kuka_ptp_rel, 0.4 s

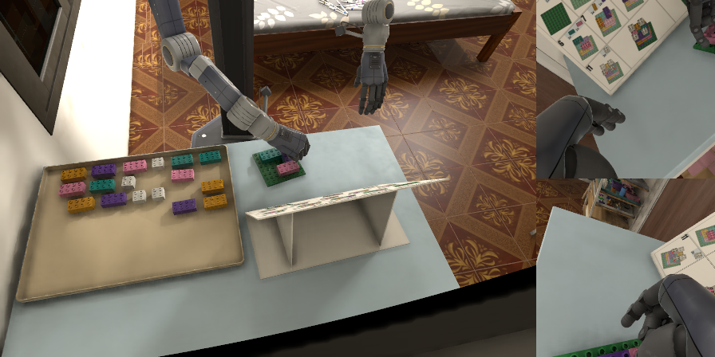R joints -30 38 -11 48 47 -58 -47, 450 208 45, -16 19 -97, 28 95 14, 23, tips 15 20 124, 15 73 126, 7 44 74, -10 40 66, -21 39 59. L joints 106 101 -136 117 35 -11 51, 303 411 133, 0 0 -100, -100 0 0, 96, tips 15 12 123, 21 -106 124, 4 -106 125, -12 -107 122, -28 -104 102. Torso joints 610. Base. Camera 1063 81 836, -55 4 -84, 2 100 4

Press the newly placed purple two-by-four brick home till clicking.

R: PTP_REL {A1 -0.58, A2 0.67, A3 0.45, A4 -4.64, A5 1.65, A6 2.61, A7 -3.24}
R: GRIP(23.0)
L: PTP_REL {A1 -0.73, A2 0.17, A3 -0.21, A4 -0.57, A5 0.46, A6 0.36, A7 0.17}
SET_base({forward -0.2, left -0.2, turn_left -0.05})
